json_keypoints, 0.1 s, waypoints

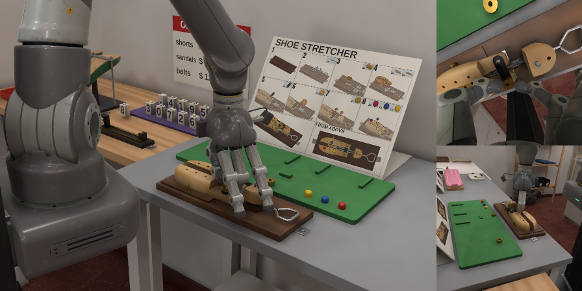R 409 30 51, 0 0 -100, -19 -98 0, 19, tips 0 -23 158, 30 121 160, 0 20 160, -30 122 160. Camera -159 -745 547, 53 75 -39, 82 -57 1
{"arm": {"points": [408.6, 30.5, 171.4, 412.7, 49.2, 51.3, 405.3, 10.8, 51.4], "thumb": [0.0, -22.8, 157.6], "index": [30.3, 120.6, 159.8], "middle": [0.0, 19.6, 159.7], "ring": [-30.3, 121.6, 159.7]}}

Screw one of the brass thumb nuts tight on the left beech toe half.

{"arm": {"points": [409.0, 30.8, 170.9, 409.3, 47.2, 50.8, 407.5, 13.3, 51.0], "thumb": [0.0, -22.2, 157.8], "index": [30.3, 124.6, 156.4], "middle": [0.0, 15.4, 159.7], "ring": [-30.3, 124.5, 156.4]}}
